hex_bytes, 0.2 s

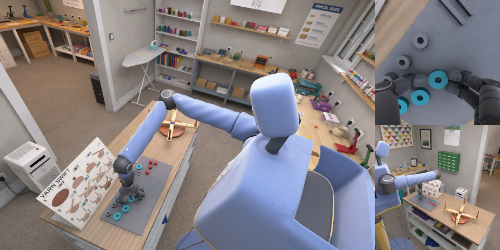R -211 1083 498, 1 100 0, 93 0 38, 34, tips 0 -30 158, 15 27 160, -15 27 160. Base. Camera 1093, 8 65 76, 99 -13 0

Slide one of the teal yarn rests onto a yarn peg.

800800800800800800E108008157F88007EC7F68007F37F9800800800
